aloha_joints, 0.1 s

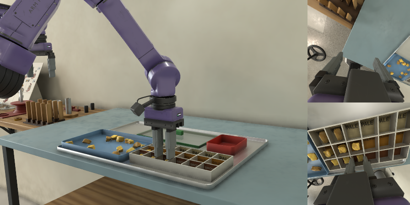R joints 158 22 -51 115 19 -40 -33, 296 -563 47, 0 0 -100, -31 -95 0, 28. L joints 136 -9 28 56 16 -97 57, 586 38 230, 0 0 -100, 0 -100 0, 94. Torso joints 684. Base. Camera -494 -815 327, 93 33 -17, 33 -94 -3
[2.371, -0.149, 0.481, 0.986, 0.278, -1.685, 1.001, 1.00, 2.752, 0.383, -0.893, 2.001, 0.324, -0.705, -0.571, 0.29, 0.684, 0.000, 0.000, 0.000]

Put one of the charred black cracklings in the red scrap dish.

[2.371, -0.149, 0.481, 0.986, 0.278, -1.686, 1.001, 1.00, 2.756, 0.378, -0.892, 2.004, 0.322, -0.709, -0.574, 0.29, 0.684, 0.000, 0.000, 0.000]
